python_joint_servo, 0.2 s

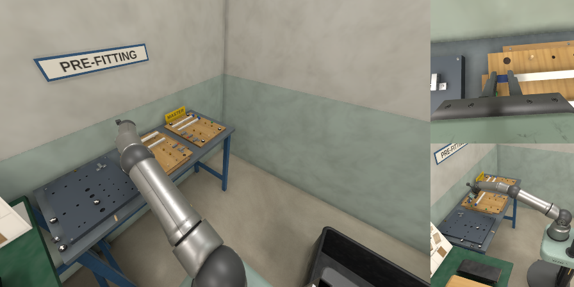R joints 5 69 -24 42 43 41 147, 866 -160 47, 57 1 -82, 1 -100 0, 21. Torso joints 472. Base. Camera -13 84 675, 49 -60 -63, -78 -63 0
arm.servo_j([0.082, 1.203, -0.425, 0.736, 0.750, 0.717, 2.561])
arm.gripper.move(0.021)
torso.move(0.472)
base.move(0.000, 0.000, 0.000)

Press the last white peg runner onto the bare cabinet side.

arm.servo_j([0.081, 1.205, -0.424, 0.743, 0.754, 0.702, 2.562])
arm.gripper.move(0.000)
